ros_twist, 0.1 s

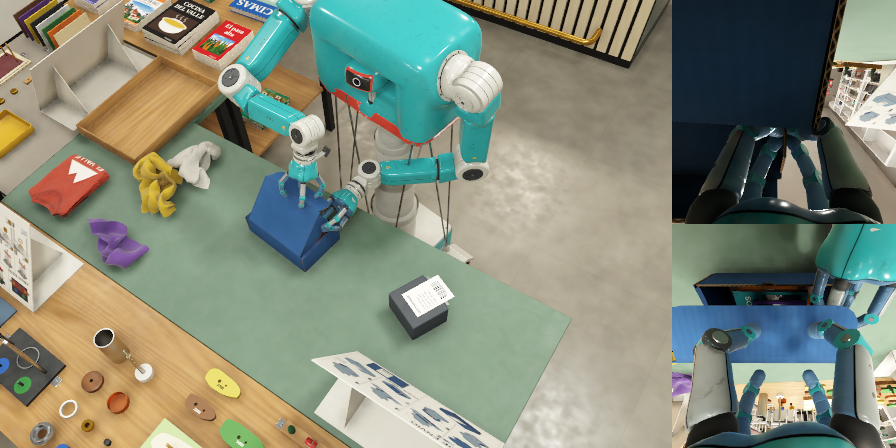R 392 13 180, 27 1 -96, 64 75 19, 69, tips 0 -41 123, 42 0 123, 0 41 123, -41 0 124. L 396 92 107, 99 9 -8, -12 64 -76, 4, tips 0 10 121, 7 0 119, 0 -8 120, -9 0 121. Base. Camera 951 882 1501, -35 -45 -82, -71 70 -8

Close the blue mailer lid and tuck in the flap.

right_twist: {linear: {x: 0.000, y: 0.000, z: 0.000}, angular: {x: 0.00, y: 0.00, z: 0.00}}
right_gripper: {position: 0.069}
right_thumb: {thumb_x: 0.000, thumb_y: 0.000, thumb_z: 0.000}
right_index: {index_x: 0.000, index_y: 0.000, index_z: 0.000}
right_middle: {middle_x: 0.000, middle_y: 0.000, middle_z: 0.000}
right_ring: {ring_x: 0.000, ring_y: 0.000, ring_z: 0.000}
left_twist: {linear: {x: 0.000, y: 0.000, z: 0.000}, angular: {x: 0.00, y: 0.00, z: 0.00}}
left_gripper: {position: 0.009}
left_thumb: {thumb_x: 0.000, thumb_y: 0.015, thumb_z: 0.003}
left_index: {index_x: 0.013, index_y: 0.000, index_z: 0.001}
left_middle: {middle_x: 0.000, middle_y: -0.014, middle_z: 0.003}
left_ring: {ring_x: -0.011, ring_y: 0.000, ring_z: 0.000}
cmd_vel: {linear: {x: 0.000, y: 0.000}, angular: {z: 0.00}}
